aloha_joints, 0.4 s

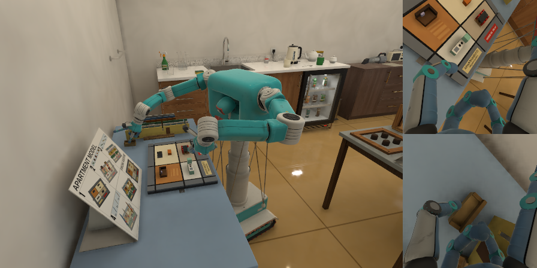R joints 64 41 -57 76 -134 80 -20, 638 -271 41, 43 -19 -88, -40 -92 0, 40, tips 0 -26 123, 100 0 105, 0 27 123, 17 0 79. L joints 67 73 -54 84 -50 91 -81, 462 302 199, -22 -61 -76, -25 -72 65, 72, tips 0 102 102, 33 0 123, 0 17 79, -33 0 123. Torso joints 381. Base. Camera 848 987 681, -44 -77 -46, -86 50 -2
[1.173, 1.269, -0.939, 1.467, -0.873, 1.584, -1.421, 0.57, 0.000, 0.102, 0.102, 0.033, 0.000, 0.123, 0.000, 0.017, 0.079, -0.033, 0.000, 0.123, 1.123, 0.712, -0.990, 1.330, -2.345, 1.393, -0.357, 0.32, 0.000, -0.026, 0.123, 0.100, 0.000, 0.105, 0.000, 0.027, 0.123, 0.017, 0.000, 0.079, 0.381, 0.000, 0.000, 0.000]

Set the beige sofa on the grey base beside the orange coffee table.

[1.173, 1.269, -0.940, 1.466, -0.873, 1.584, -1.421, 0.57, 0.000, 0.102, 0.102, 0.033, 0.000, 0.123, 0.000, 0.017, 0.079, -0.033, 0.000, 0.123, 1.101, 0.695, -1.006, 1.305, -2.367, 1.354, -0.351, 0.32, 0.000, -0.027, 0.124, 0.100, 0.000, 0.105, 0.000, 0.027, 0.123, 0.017, 0.000, 0.080, 0.381, 0.000, 0.000, 0.000]
